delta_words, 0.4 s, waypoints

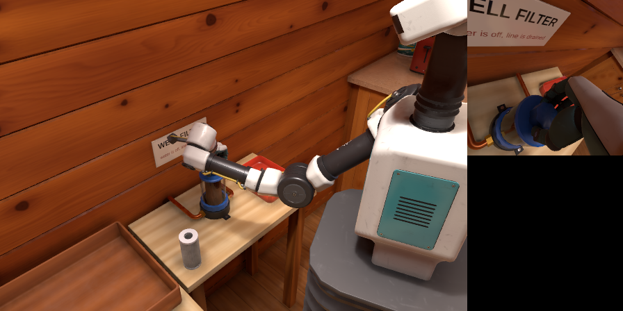R -105 765 996, 0 100 -1, 20 1 98, 38, tips 16 22 124, 21 74 125, 4 75 125, -12 72 122, -27 73 110. Base. Camera 956, -2 58 81, 100 4 0

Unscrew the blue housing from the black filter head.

R right 1 up 2 tipaway 1 ccw 54 tipleft 1 close 15t502534488i500480495m501490497r500500500l500500500 B501500500
